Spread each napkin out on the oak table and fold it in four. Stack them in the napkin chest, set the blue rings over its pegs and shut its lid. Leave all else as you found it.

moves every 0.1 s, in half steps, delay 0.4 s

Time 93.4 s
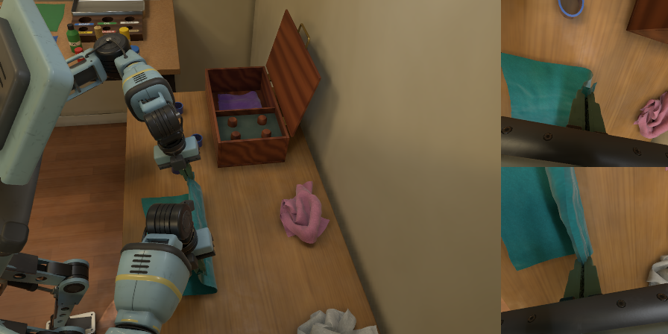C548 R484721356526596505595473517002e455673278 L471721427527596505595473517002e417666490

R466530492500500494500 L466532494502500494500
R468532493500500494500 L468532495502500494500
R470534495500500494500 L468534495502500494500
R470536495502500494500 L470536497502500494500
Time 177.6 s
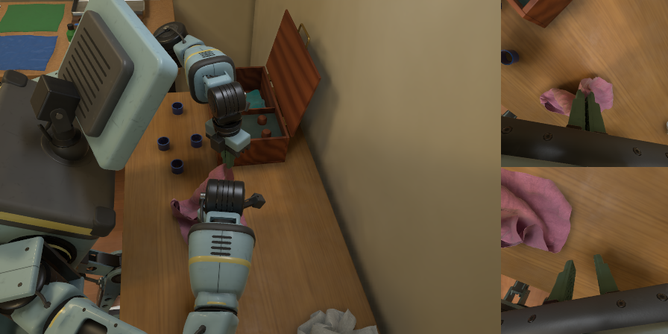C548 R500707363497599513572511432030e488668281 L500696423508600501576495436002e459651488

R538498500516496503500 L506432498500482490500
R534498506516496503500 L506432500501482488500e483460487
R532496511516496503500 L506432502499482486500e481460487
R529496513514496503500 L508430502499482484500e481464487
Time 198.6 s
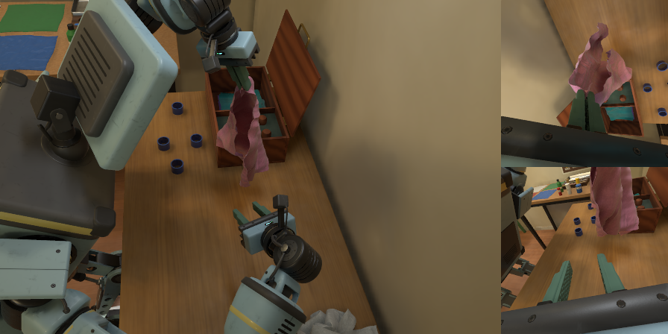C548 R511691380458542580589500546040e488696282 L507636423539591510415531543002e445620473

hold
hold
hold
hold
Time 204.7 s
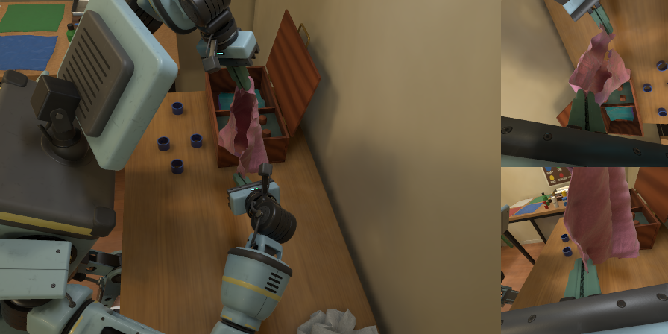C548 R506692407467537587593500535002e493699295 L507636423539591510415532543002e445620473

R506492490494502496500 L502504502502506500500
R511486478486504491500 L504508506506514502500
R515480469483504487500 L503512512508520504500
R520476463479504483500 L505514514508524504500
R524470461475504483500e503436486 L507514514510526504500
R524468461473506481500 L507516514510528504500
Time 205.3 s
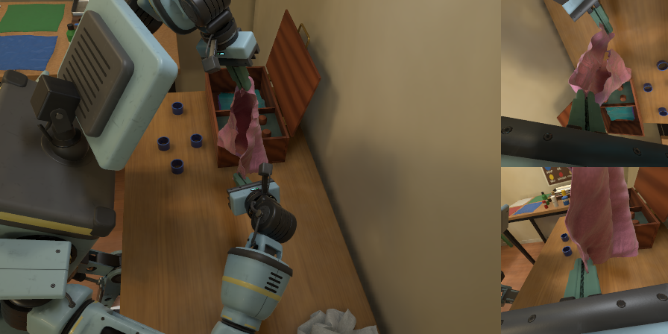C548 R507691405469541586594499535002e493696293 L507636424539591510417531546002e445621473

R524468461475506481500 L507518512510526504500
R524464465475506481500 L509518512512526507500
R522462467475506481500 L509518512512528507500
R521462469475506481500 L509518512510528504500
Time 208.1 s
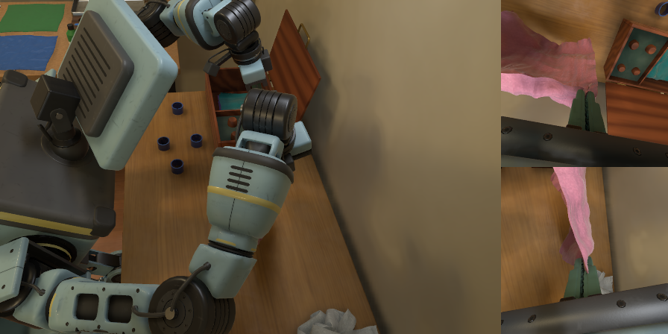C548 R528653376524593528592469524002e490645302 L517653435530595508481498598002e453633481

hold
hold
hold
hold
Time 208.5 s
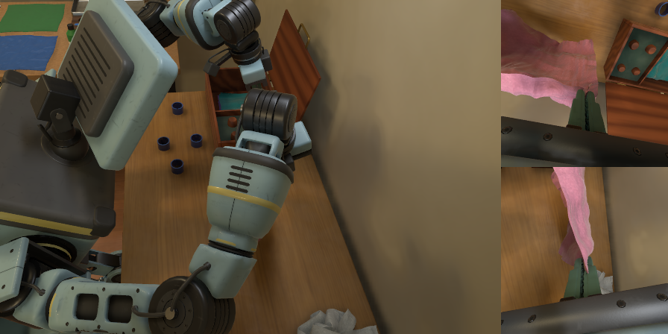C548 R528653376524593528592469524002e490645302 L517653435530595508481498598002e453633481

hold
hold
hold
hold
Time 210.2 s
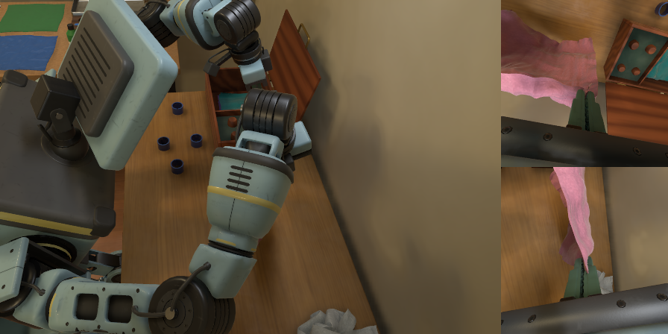C548 R528653376524593528592469524002e489645302 L517653435530595508481498598002e452633481

R494496498 B447497499
B452497499
B462497500
B476498500
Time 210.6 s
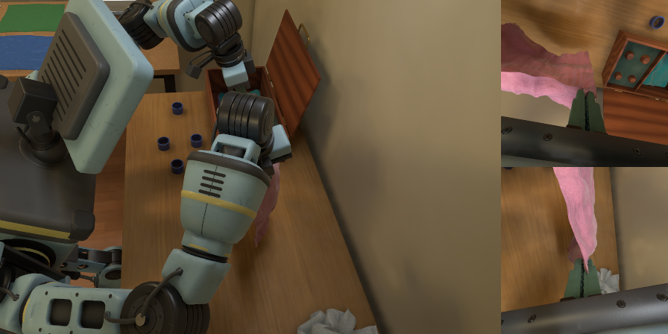C548 R512653372524593528592469524002e474645299 L501653431530595508481497598002e437634477

hold
hold
L508504502498500502500
hold
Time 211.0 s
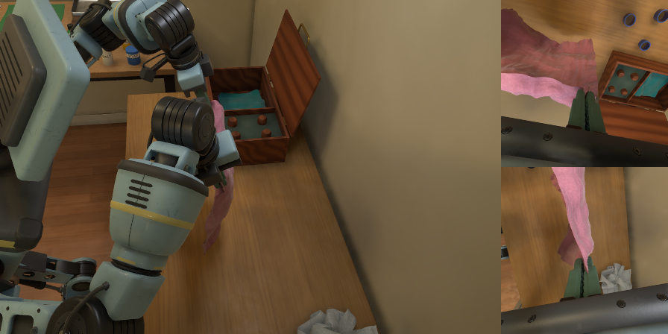C548 R494653367524593528592469524002e457645294 L483653426531595508481498598002e420633472

hold
hold
hold
hold
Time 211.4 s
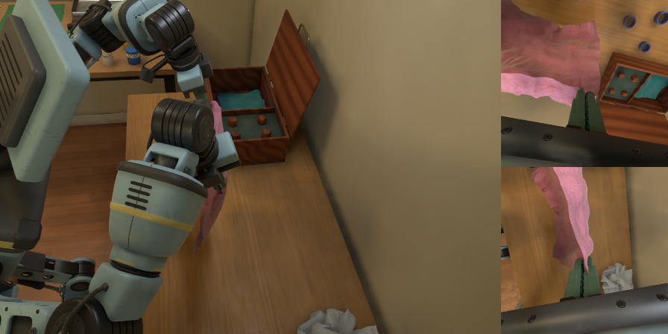C548 R495653368524593528592469524002e457645294 L485653426530595507481498598002e421634473

hold
hold
hold
hold
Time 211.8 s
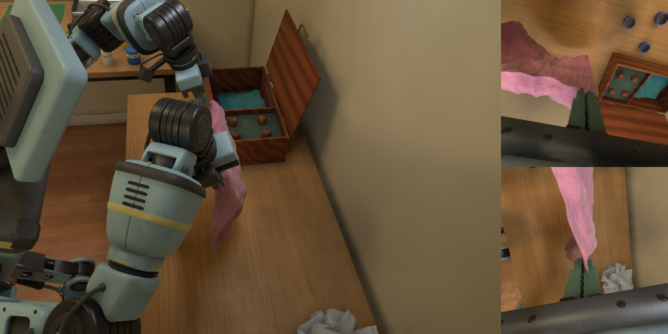C548 R495653368524593528592469524002e457645294 L485653426530595508481498598002e420634473

hold
hold
hold
hold
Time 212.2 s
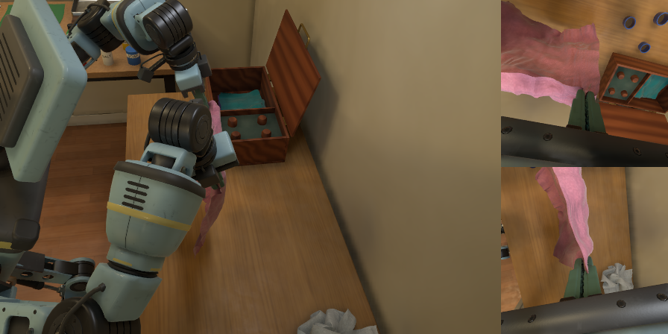C548 R495653368524593528592469524002e457645294 L484653426530595508481498598002e420634473

hold
hold
hold
hold
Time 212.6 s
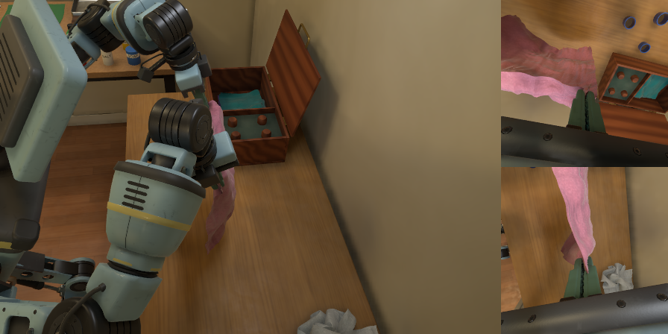C548 R495653368524593528592469524002e457645294 L484653426530595508481498598002e420634473

hold
hold
hold
hold
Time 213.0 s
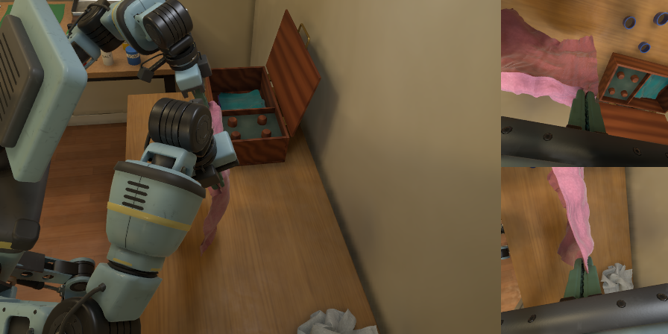C548 R495653368524593528592469524002e457645294 L484653426530595508481498598002e420634473

hold
hold
hold
hold
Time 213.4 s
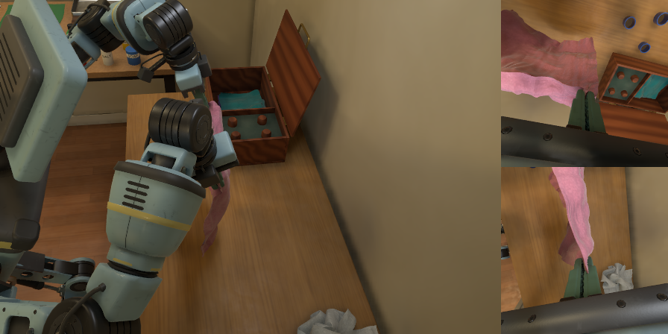C548 R495653368524593528592469524002e457645294 L484653426530595508481498598002e420634473

hold
hold
hold
hold
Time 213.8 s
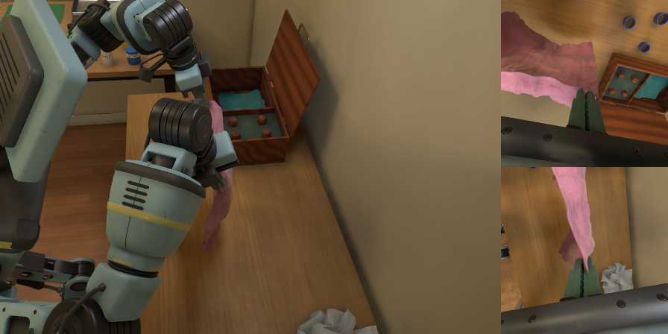C548 R495653368524593528592469524002e457645294 L484653426530595508481498598002e420634473

hold
hold
hold
hold
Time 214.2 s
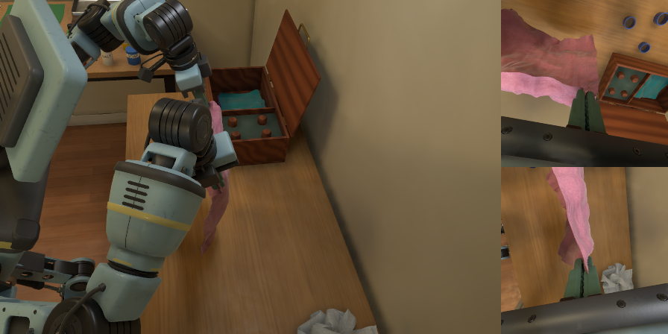C548 R495653368524593528592469524002e457645294 L484653426530595508481498598002e420634473

hold
hold
hold
hold
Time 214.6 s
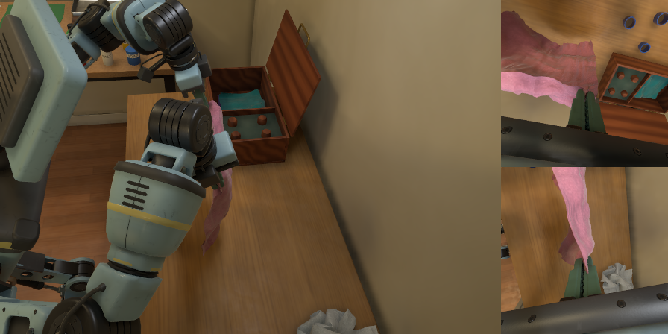C548 R495653368524593528592469524002e457645294 L484653426530595508481498598002e420634473

hold
hold
R486500493498502502500 L486500495500500502500
R473502487496504504500 L472502491498500504500
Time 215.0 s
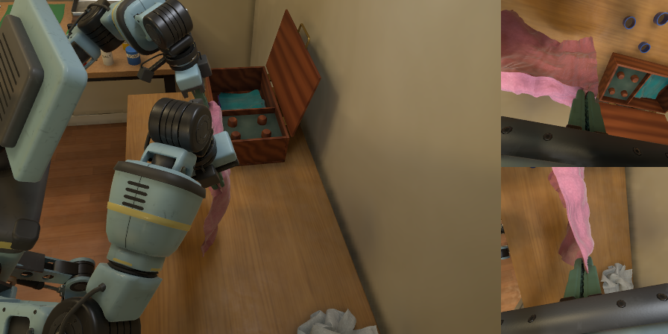C548 R495653368524593528592469524002e457645294 L484653426530595508481498598002e420634473

R461502482494504504500 L461502488498500506500
R453502480492504506500 L453504488498500508500
R449504478490506508500 L447504486498500508500
R447506480490508508500 L445504485498502510500
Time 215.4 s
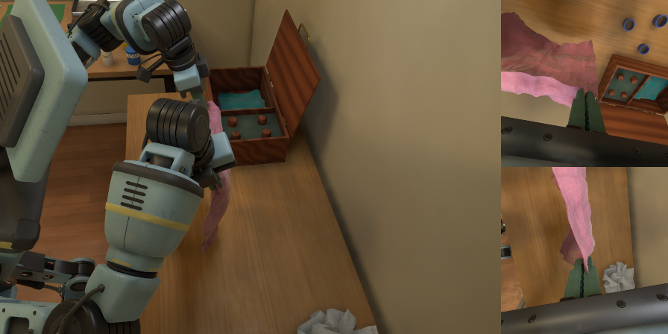C548 R492653366523594526593471523002e456645293 L482653425529596507481499598002e420634473

R445506479490508508500 L443506485498502510500e487494511
R445504479490506508500 L443506485498500510500e485492511
R445504481492504508500 L445506485498500510500
R443506481494504510500 L443506485497500512500
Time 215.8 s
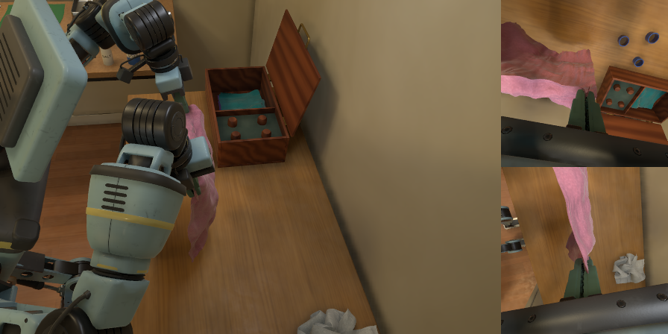C548 R481654362520596519595476521002e455643289 L470654422523597505482499598002e418634476

R443508483495504512500 L443506485497500512500
R443508485497502512500e491496484 L443508487497500512500
R443508485497500514500e491496484 L442508489497500512500
R443508487497500514500 L442508491497500512500
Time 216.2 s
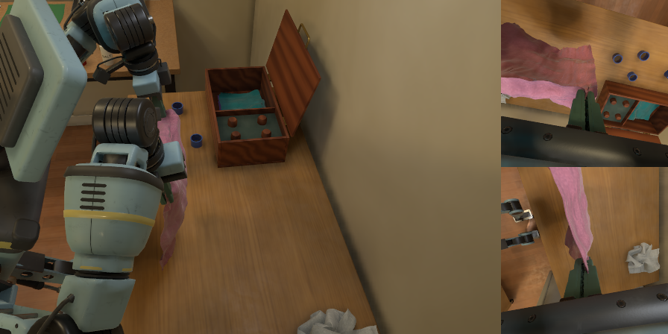C548 R469656358515598512597483518002e453642287 L457656419516599503482500598002e415633479

R446510490497500512500 L446508494497500512500
R454508490498500510500 L452508494497500512500
R462506492498500510500 L462506494498500510500e490496508
R472506495 L472506497500500506500
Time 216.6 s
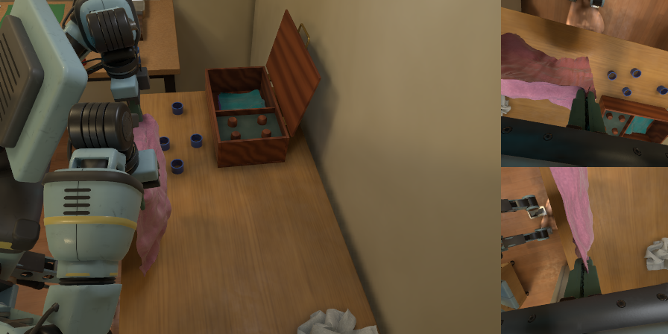C548 R456657355505599510598493518002e451642283 L444658416507600502482500598002e413632481

R486504497500500504500 L484502499500500504500
R496500500
hold
hold
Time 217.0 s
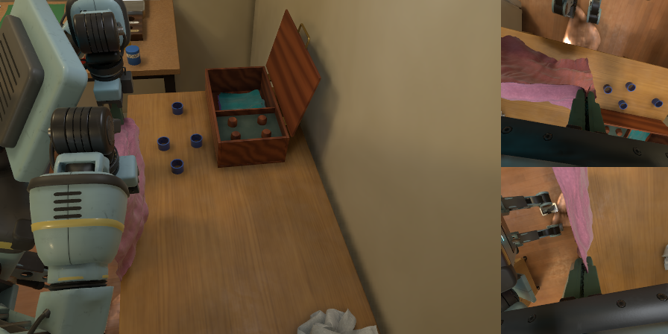C548 R447659353499600508598499518002e451642282 L435659415500600500482500598002e412632483

hold
hold
hold
hold
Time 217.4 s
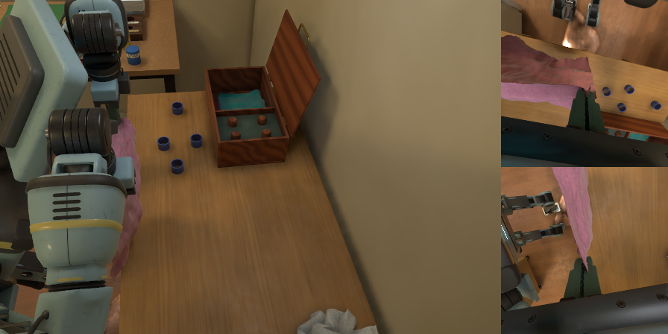C548 R447659353498600508598500518002e451642282 L435659415500600500482500598002e412632483

hold
hold
hold
hold
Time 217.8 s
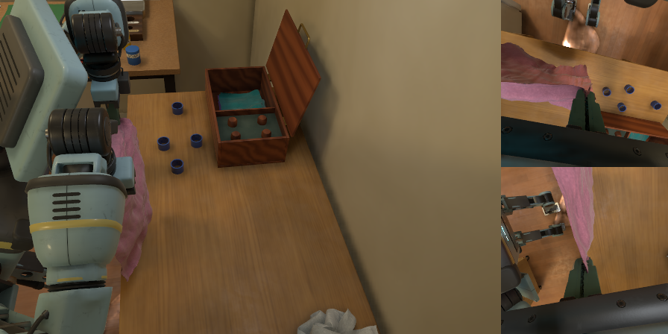C548 R447659353498600508598500518002e451642282 L435659415500600500482500598002e412632483

hold
R504512500 L504514500
R508526502 L508528502
R512538503 L512538503
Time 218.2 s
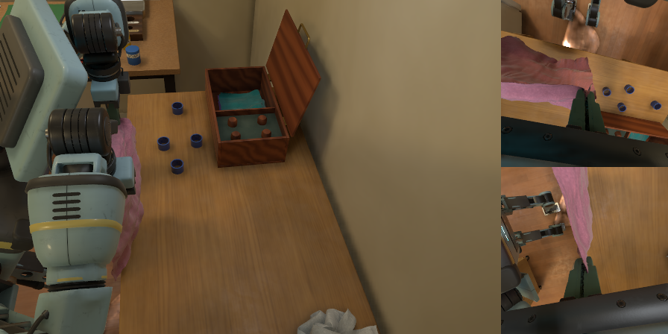C548 R447659353498600508598500518002e451642282 L435659415500600500482500598002e412632483

R516544503 L516542503
R518544503e504518490 L518544503
R520544503e504518492 L520546503
R524542505 L524542505
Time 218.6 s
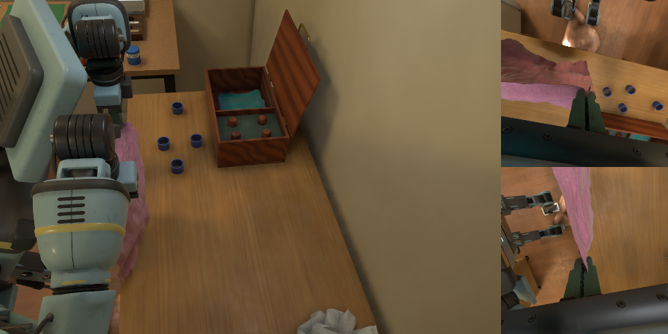C548 R448664353498600508598500518002e452645281 L437664416500600500482500598002e413635484

R528540505 L528540507
R532538505 L532538505
R534536506 L534536506
R536534508 L536534508
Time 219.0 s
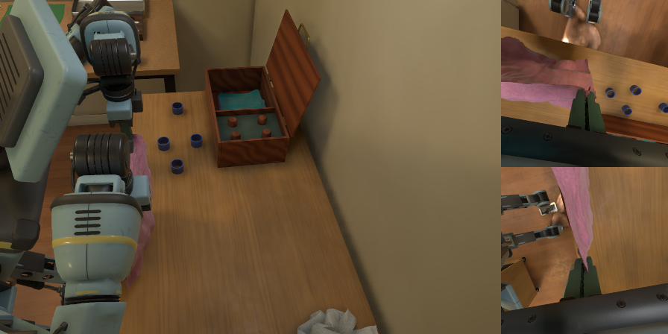C548 R453674354498600508598500518002e454650279 L441674416500600500482500598002e416640486

R538534508 L538534508
R542532508 L542532508e510514498
R544530508 L544532508500500498500
R544532508 L544530508
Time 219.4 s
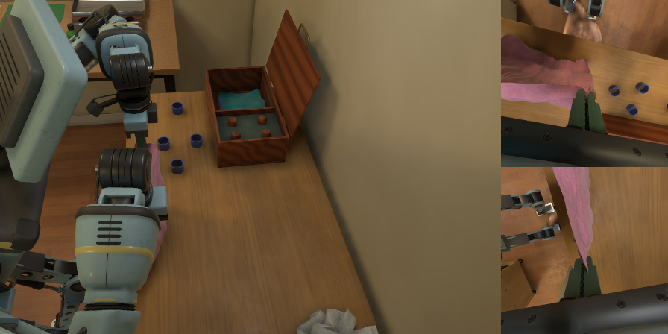C548 R461683356498600508598500518002e456655280 L450683418500600500482500598002e419645486

R544532508 L544530508
R544530510 L544530508
R544530510 L546532508
R544532508 L544532508
